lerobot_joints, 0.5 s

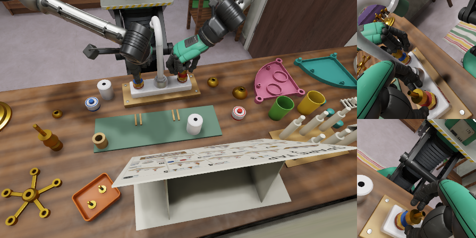R joints 99 22 -105 84 125 -94 -120, 407 -47 860, 0 1 -100, -100 2 0, 35, tips 15 22 124, 24 72 125, 6 72 125, -10 40 66, -21 39 59. L joints 96 58 -101 113 114 -53 -55, 409 104 860, -1 0 -100, 13 99 0, 35, tips 15 -22 124, 24 -71 125, 6 -72 126, -10 -40 65, -21 -39 60. Torso joints 224. Base. Camera 887 -40 1335, -52 15 -84, 22 98 5
{"right_j1.pos": 99.1, "right_j2.pos": 21.7, "right_j3.pos": -104.7, "right_j4.pos": 83.7, "right_j5.pos": 124.8, "right_j6.pos": -93.6, "right_j7.pos": -120.4, "right_grip.pos": 36, "right_thumb_x.pos": 14.8, "right_thumb_y.pos": 22.5, "right_thumb_z.pos": 124.3, "right_index_x.pos": 24.0, "right_index_y.pos": 72.2, "right_index_z.pos": 125.2, "right_middle_x.pos": 6.3, "right_middle_y.pos": 71.8, "right_middle_z.pos": 124.9, "right_ring_x.pos": -10.1, "right_ring_y.pos": 40.1, "right_ring_z.pos": 66.1, "right_little_x.pos": -21.3, "right_little_y.pos": 38.9, "right_little_z.pos": 59.1, "left_j1.pos": 95.8, "left_j2.pos": 57.9, "left_j3.pos": -101.1, "left_j4.pos": 112.6, "left_j5.pos": 113.6, "left_j6.pos": -53.2, "left_j7.pos": -54.7, "left_grip.pos": 37, "left_thumb_x.pos": 15.5, "left_thumb_y.pos": -21.5, "left_thumb_z.pos": 124.1, "left_index_x.pos": 23.7, "left_index_y.pos": -71.5, "left_index_z.pos": 125.4, "left_middle_x.pos": 6.2, "left_middle_y.pos": -71.9, "left_middle_z.pos": 125.7, "left_ring_x.pos": -9.7, "left_ring_y.pos": -40.0, "left_ring_z.pos": 65.5, "left_little_x.pos": -21.3, "left_little_y.pos": -38.7, "left_little_z.pos": 59.6, "t1.pos": 223.7, "forward.pos": 0.0, "left.pos": 0.0, "turn_left.pos": 0.0}

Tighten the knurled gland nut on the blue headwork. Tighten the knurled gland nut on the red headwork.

{"right_j1.pos": 100.5, "right_j2.pos": 14.9, "right_j3.pos": -106.4, "right_j4.pos": 82.3, "right_j5.pos": 118.4, "right_j6.pos": -102.7, "right_j7.pos": -138.3, "right_grip.pos": 6, "right_thumb_x.pos": 16.7, "right_thumb_y.pos": 43.4, "right_thumb_z.pos": 118.9, "right_index_x.pos": 22.6, "right_index_y.pos": 62.0, "right_index_z.pos": 123.2, "right_middle_x.pos": 6.3, "right_middle_y.pos": 62.2, "right_middle_z.pos": 121.9, "right_ring_x.pos": -10.1, "right_ring_y.pos": 40.1, "right_ring_z.pos": 63.1, "right_little_x.pos": -20.8, "right_little_y.pos": 39.4, "right_little_z.pos": 56.7, "left_j1.pos": 98.9, "left_j2.pos": 63.8, "left_j3.pos": -105.5, "left_j4.pos": 122.9, "left_j5.pos": 94.3, "left_j6.pos": -41.2, "left_j7.pos": -20.0, "left_grip.pos": 17, "left_thumb_x.pos": 15.6, "left_thumb_y.pos": -32.6, "left_thumb_z.pos": 122.9, "left_index_x.pos": 23.2, "left_index_y.pos": -60.5, "left_index_z.pos": 124.6, "left_middle_x.pos": 6.2, "left_middle_y.pos": -60.8, "left_middle_z.pos": 124.3, "left_ring_x.pos": -9.7, "left_ring_y.pos": -40.0, "left_ring_z.pos": 65.4, "left_little_x.pos": -20.8, "left_little_y.pos": -38.7, "left_little_z.pos": 59.1, "t1.pos": 223.2, "forward.pos": 0.0, "left.pos": 0.0, "turn_left.pos": 0.0}
